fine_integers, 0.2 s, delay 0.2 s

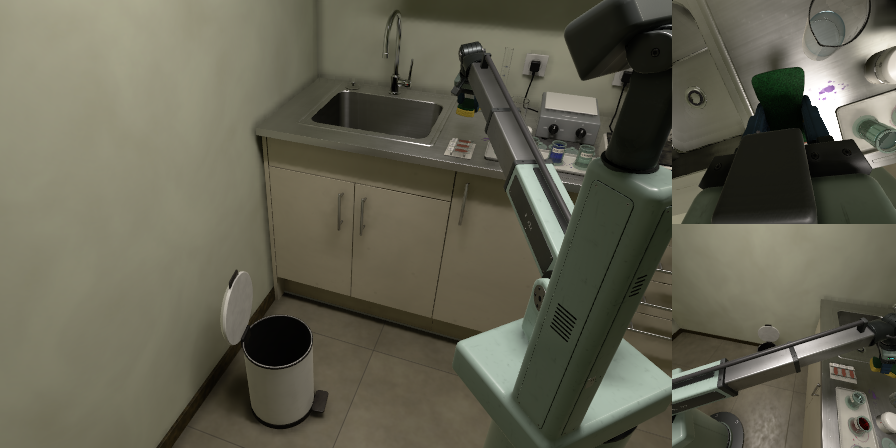R 939 -370 1020, 21 -30 -93, -82 -58 0, 47. Camera -422 761 1687, 75 -34 -57, -41 -91 1
93887,-36958,101975,25953,-13455,5006,4677

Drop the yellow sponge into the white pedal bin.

91887,-29261,102382,25993,-13483,4944,4383
